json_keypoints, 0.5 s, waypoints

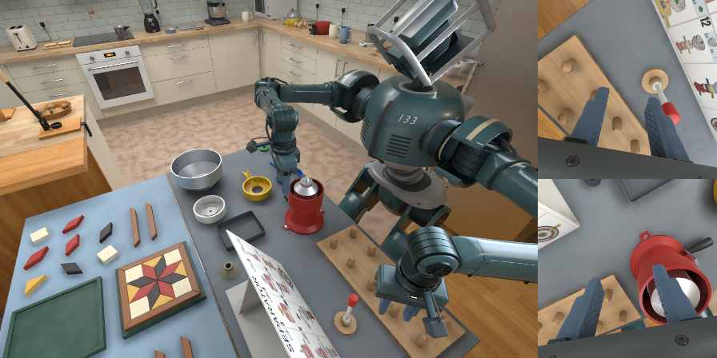R 441 -56 256, 0 0 -100, -26 -97 0, 51. L 419 360 203, 1 -1 -100, 71 -71 1, 38. Base. Camera 751 469 779, -35 -69 -64, -88 47 -4
{"right": {"points": [441.1, -55.3, 376.5, 450.6, -21.7, 256.4, 432.2, -89.8, 256.6]}, "left": {"points": [417.7, 360.6, 323.1, 439.6, 339.3, 203.5, 398.8, 380.1, 202.7]}, "base": [0.0, 0.0, 0.000]}

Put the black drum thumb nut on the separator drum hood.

{"right": {"points": [456.5, -54.0, 354.8, 460.1, -19.2, 234.7, 453.6, -89.5, 234.9]}, "left": {"points": [418.3, 361.0, 322.4, 440.2, 339.7, 202.8, 399.4, 380.5, 202.0]}, "base": [0.3, 0.1, 0.000]}
